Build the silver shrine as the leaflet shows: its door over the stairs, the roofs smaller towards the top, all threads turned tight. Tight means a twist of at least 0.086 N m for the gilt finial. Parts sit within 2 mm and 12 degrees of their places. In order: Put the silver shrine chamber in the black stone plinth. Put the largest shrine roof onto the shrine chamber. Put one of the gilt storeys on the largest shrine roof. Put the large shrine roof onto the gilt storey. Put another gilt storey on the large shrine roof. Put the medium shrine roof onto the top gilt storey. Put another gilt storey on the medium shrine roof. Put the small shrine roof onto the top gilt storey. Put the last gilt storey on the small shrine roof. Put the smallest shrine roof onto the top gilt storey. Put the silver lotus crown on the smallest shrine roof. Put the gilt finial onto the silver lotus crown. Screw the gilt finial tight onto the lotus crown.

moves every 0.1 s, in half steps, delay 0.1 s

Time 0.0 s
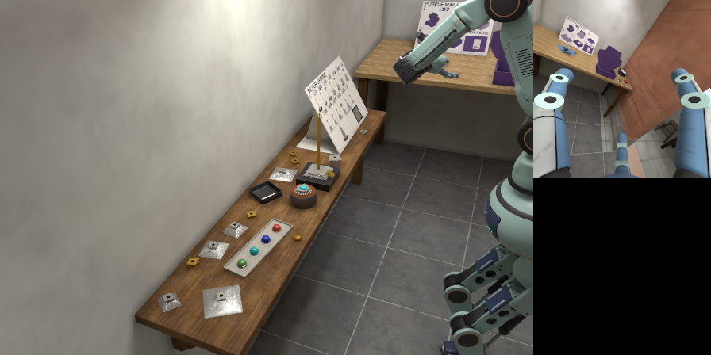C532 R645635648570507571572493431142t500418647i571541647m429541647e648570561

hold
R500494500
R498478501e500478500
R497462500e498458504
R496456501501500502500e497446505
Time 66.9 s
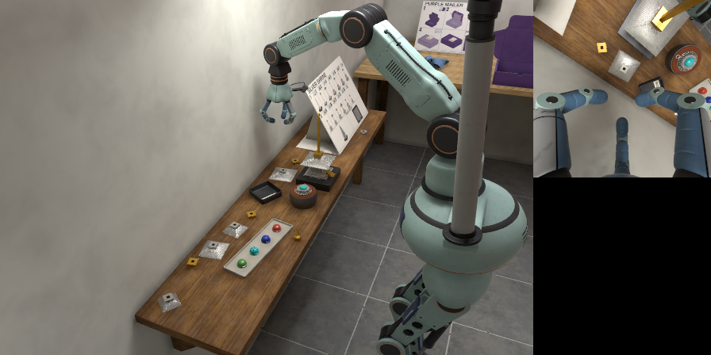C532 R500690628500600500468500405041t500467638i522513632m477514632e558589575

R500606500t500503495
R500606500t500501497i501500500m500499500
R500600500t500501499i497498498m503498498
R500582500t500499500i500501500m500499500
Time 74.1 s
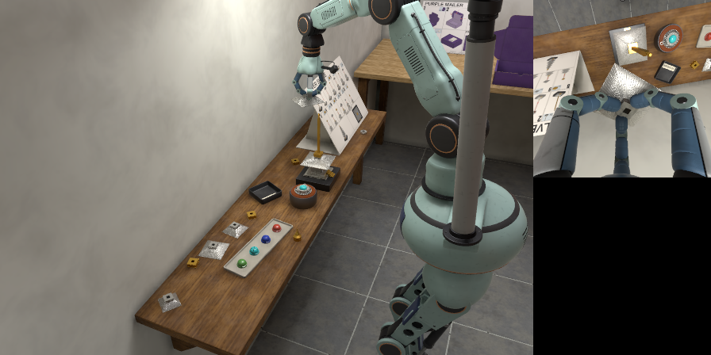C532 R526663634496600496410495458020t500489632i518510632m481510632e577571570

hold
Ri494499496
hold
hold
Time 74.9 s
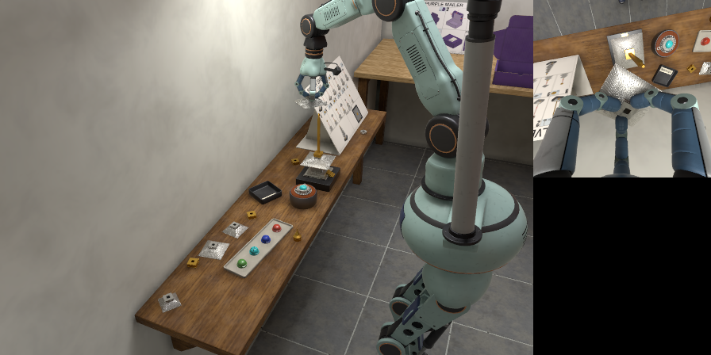C532 R530664626496600496410495457020t500489632i518510632m481510632e580567564

R524506453i494498497
R522506459
R515508472
R508510486
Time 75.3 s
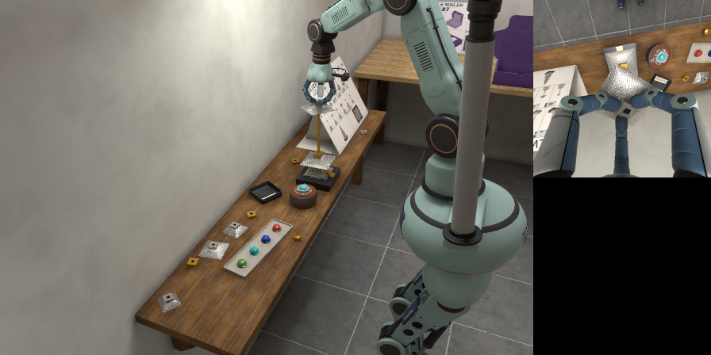C532 R534665618496600497410495457020t500489632i518510632m481510632e584562558

R502514494
R501512498
R500514500
R500514500m507499496
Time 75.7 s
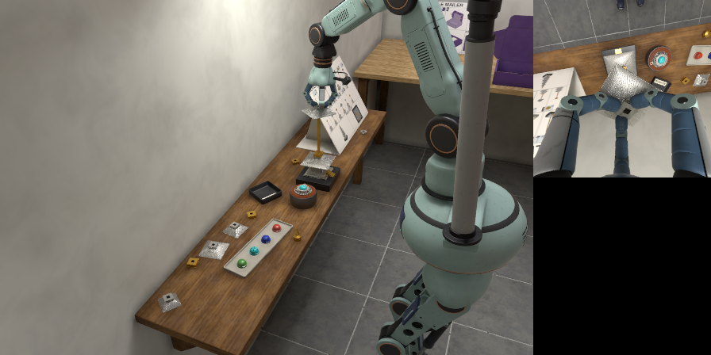C532 R535668617497600496410495457020t500489632i518510632m481510632e583563559

hold
hold
hold
R500506500
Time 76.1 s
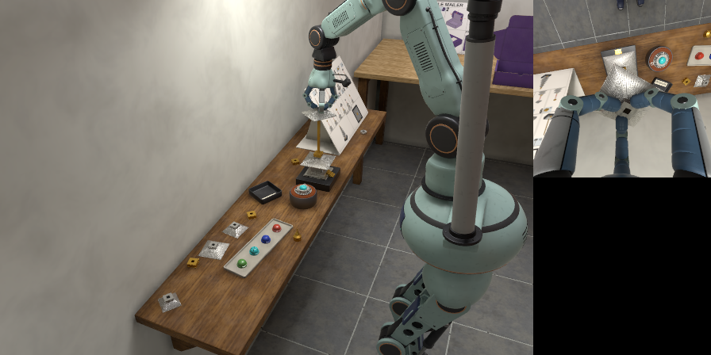C532 R535669617497600496410495457020t500489632i519510632m481510632e583563559

R500512500
R500516500
R500514500
R500508500
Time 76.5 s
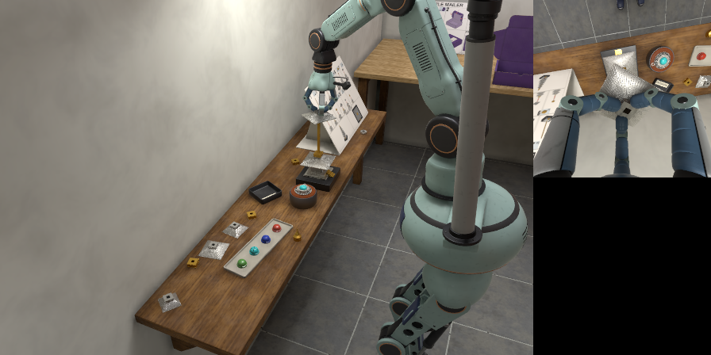C532 R535672617497600496410495457020t500489632i519510632m481510632e582564560

Ri493499496
Ri493499497
hold
Rt500501500i495499497m505499497
Rt500501500i498500499m502499499
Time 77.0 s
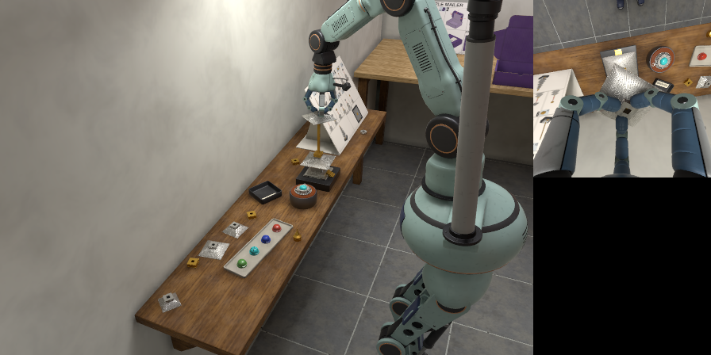C532 R535672617497600496410495457020t500489632i519510632m481510632e582564560

Rt500499500i501500500m499501500
Rt500496500i503502500m497502500
Rt500494500i505503500m495503500
Rt500484501i509506502m491505501
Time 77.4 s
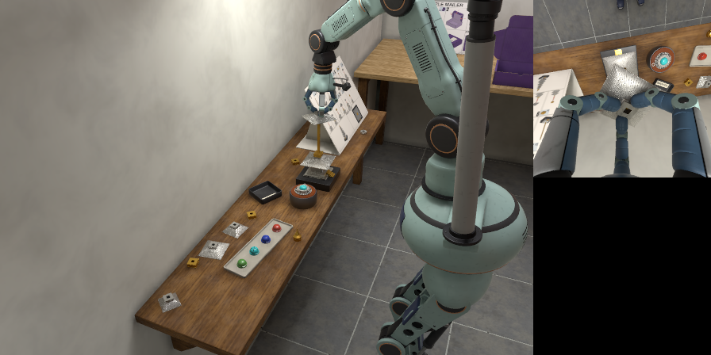C532 R535672617497600496410495457024t500487632i520511632m480511632e582564560

Ri505503500m495503500
Rt500490500i501501500m499501500
hold
hold
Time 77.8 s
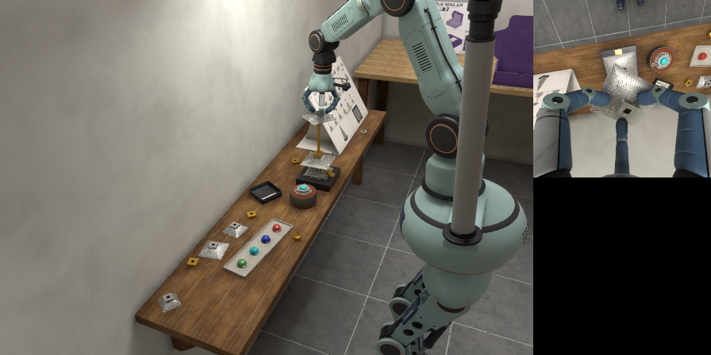C532 R535672617497600496410495457042t500472632i525515632m475514632e582564560

R500498500
R500486500
R500474500
R500480500
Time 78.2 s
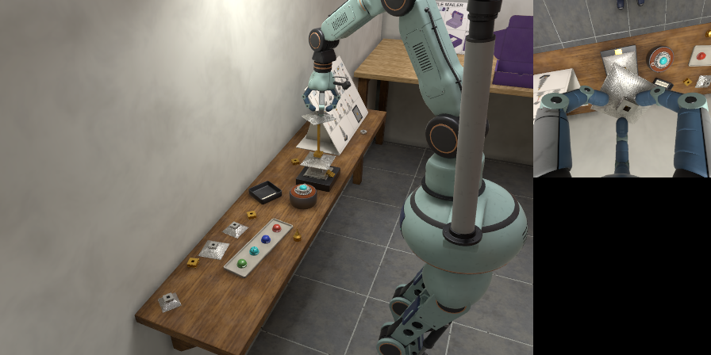C532 R535669617497600496410495457041t500472632i525514632m475514632e583563559

R500494500
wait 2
Ri500500501
Rt500494506i505503506m495503506
Rt500482512i520511514m480511514
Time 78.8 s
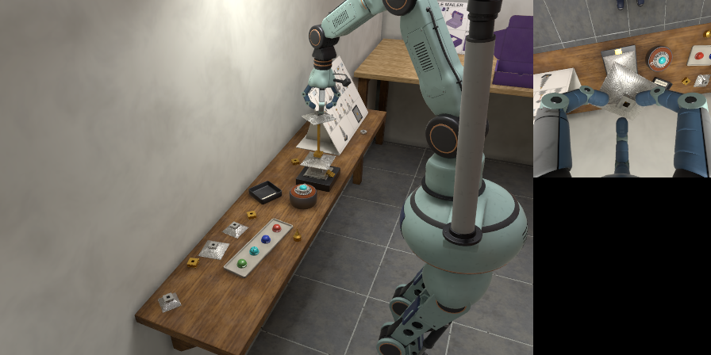C532 R535669617497600496410495457044t500470634i526515634m474515634e583563559

Rt500463515i531518515m469518515
Rt500455508i536521508m464521508
hold
Rt500482498i516510498m484510498
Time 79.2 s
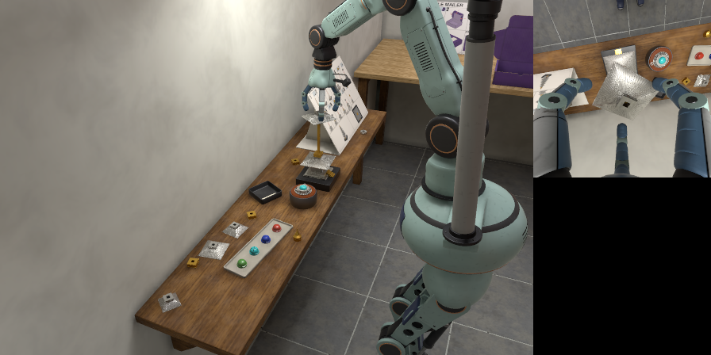C532 R535669617497600496410495457132t500424648i563537648m437536648e583563559

hold
Ri504502499
R502500501499500502500t500506500i496497499m505497499
R514508505493500513500t500514500i490494500m510494500
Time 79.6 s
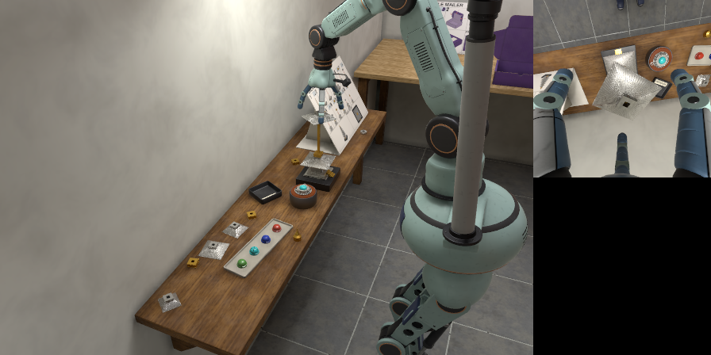C532 R535669617496600496410495457142t500419647i569540647m431540647e583563559

R526518512491500523500i491494500m510494500
R527526514489500529500t500509500i491495500m509495500
R519530511490500527500t500505500i497498500m503498500
R509530504495500516500t500504500i497498500m503498500
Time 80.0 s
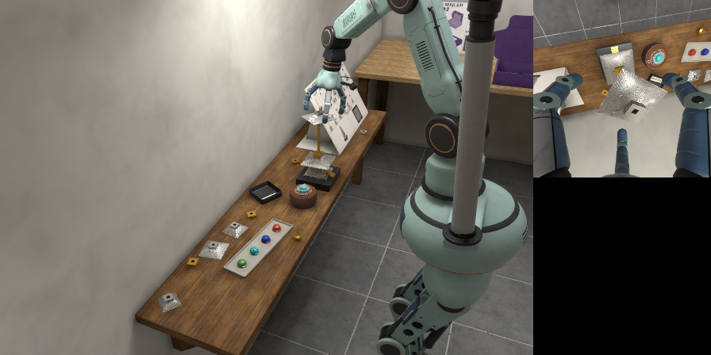C532 R539673619480597489412477458119t500433647i559534647m442534647e587563563

R503526502t500497500i499500500
R500516500t500498501i493496501m508495501
Rt500498500i499500500m501499500
Rt500505500i495497500m505497500
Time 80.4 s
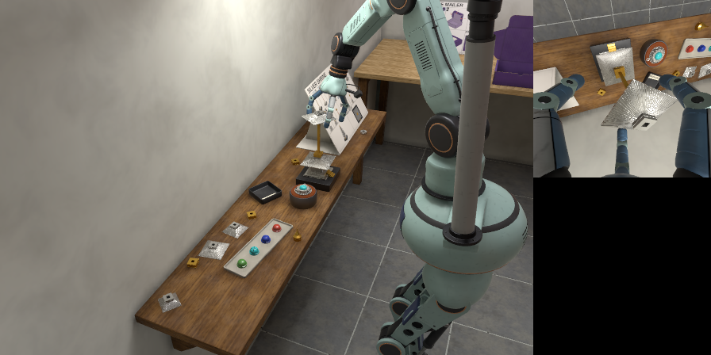C532 R540677619475596488414473458113t500432648i555532647m447531647e587564565

Rt500503499i501501499m497502499
Rt500503500i497498500m504498500
Rt500508499i493496499m507496499
Rt500511500i491495500m509495500
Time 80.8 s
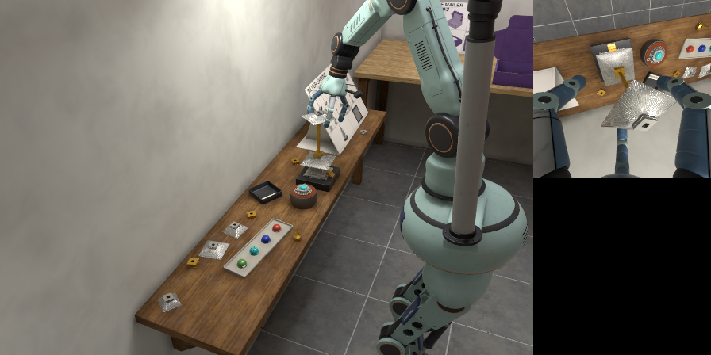C532 R540677619475596488414473458100t500440647i550529647m451528647e587564565

Rt500510500i492495500m504498500
Rt500497500i499499500m502499500
Rt500498500i494497500m507497500
Rt500502500i490495500m511494500
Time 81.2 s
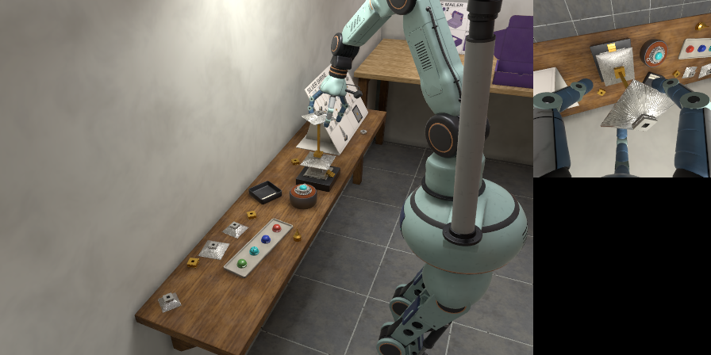C532 R540677619476596488414473458096t500443647i548527647m452527647e587564565

Rt500506500i488494499m513493499
Rt500509499i486493498m515492498
Rt500508499i488494498m514494498
Rt500501500i502503501m500503500
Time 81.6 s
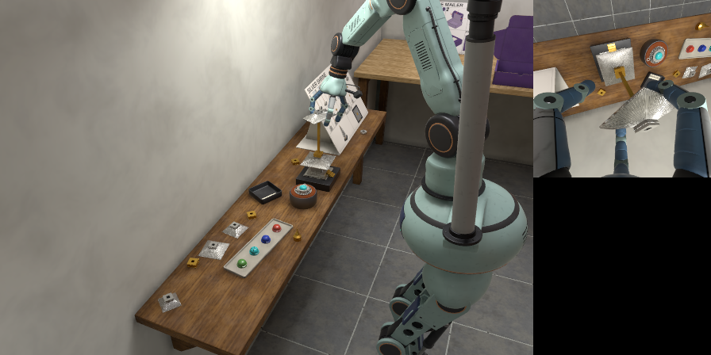C532 R539677619476596488413473458078t500453646i541522646m457521646e587564565

Ri504504501m500505500
Ri504505501m500505500
Rm501504500
Rt500499500
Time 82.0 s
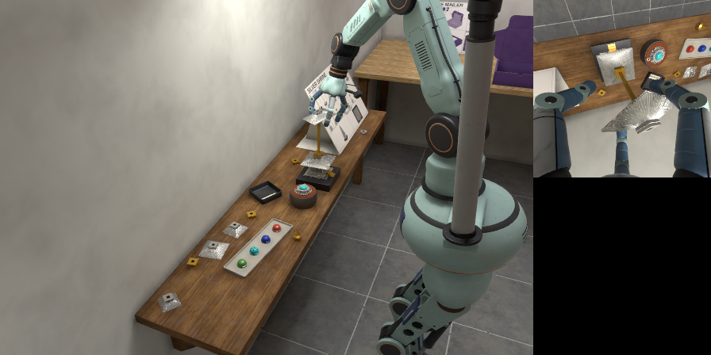C532 R540677619476596488413473458087t500450647i545526647m455527647e587564565

Rm502501500
hold
Ri499500500
R499500502500490500500
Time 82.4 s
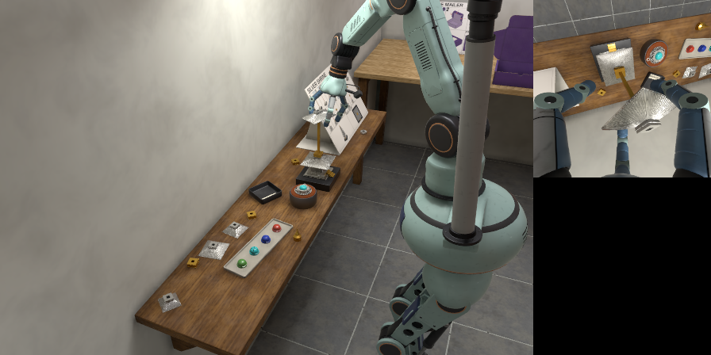C532 R540677619476596488414473457088t500450647i545527647m455527647e587564565

R498498506500476500500m503499500
R496498509500466500500i498499500
R496498509500462500500
R494498508500462500500m504499500
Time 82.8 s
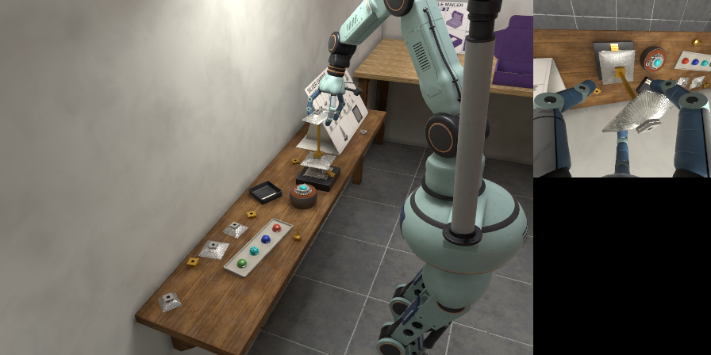C532 R539677621479596483425473439087t500450647i545526647m455526647e585566568

R493498507500464500500i498499500m504498500
R494500505500464500500
R493500507500464500500
R491500506500464500500m505499500
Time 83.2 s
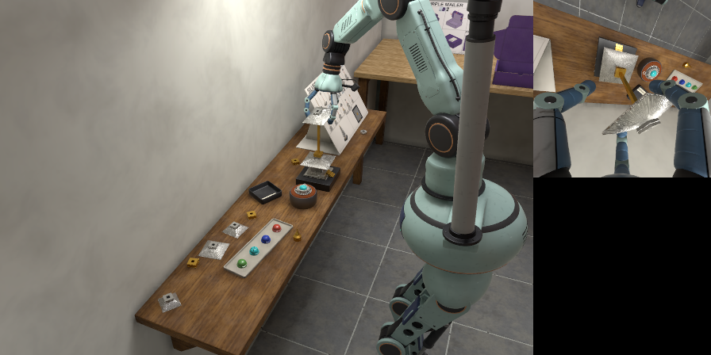C532 R537677622485596477447473419086t500450647i544525647m455525647e583570572

R492500504500464500500
R496504502500472500500
R497510500i499499499m505500499
R500518500
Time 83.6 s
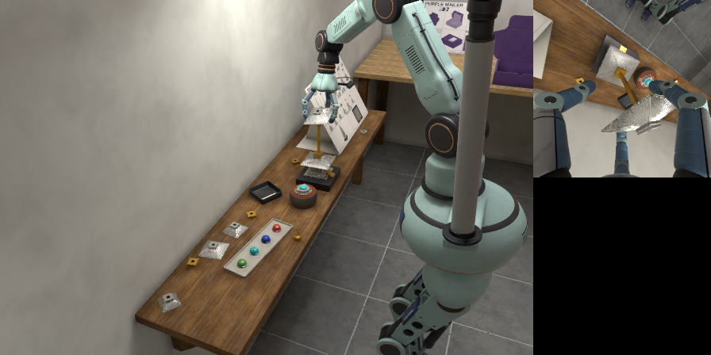C532 R536679623489596475461473412084t500450647i543525646m457524647e580572574

R501526498i501500500
R500536500
R500548500m500501501
R500558500m498501501
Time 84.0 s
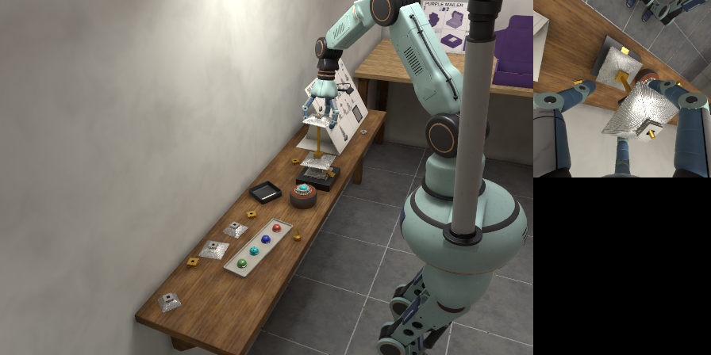C532 R536688623489596475461473412084t500450647i544525647m459525646e579575577

R500562500m497500501
R500564500m498500500
R499566502
R499566502i499500500
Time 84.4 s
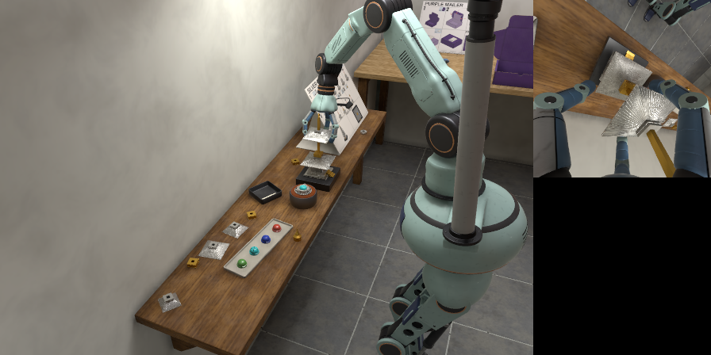C532 R536702623489596475461473412086t500450647i545525647m456525647e575581582

R500564500
R500552500
R500540500
R500526500502500501500i498500500
